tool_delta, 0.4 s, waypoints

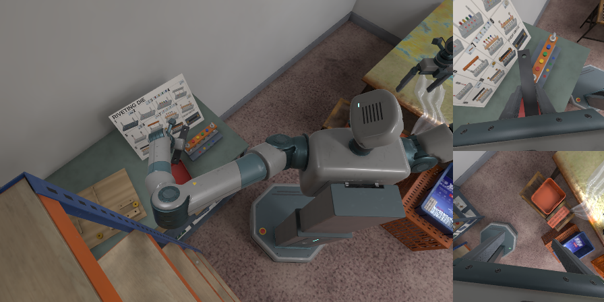R 834 939 734, 0 100 0, 100 0 -3, 128. L -260 1080 529, 7 93 35, 98 0 -21, 36. Base. Camera 1253, -3 91 42, 100 3 0

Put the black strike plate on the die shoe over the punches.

R500500500 L578551526479501554490 B500500500
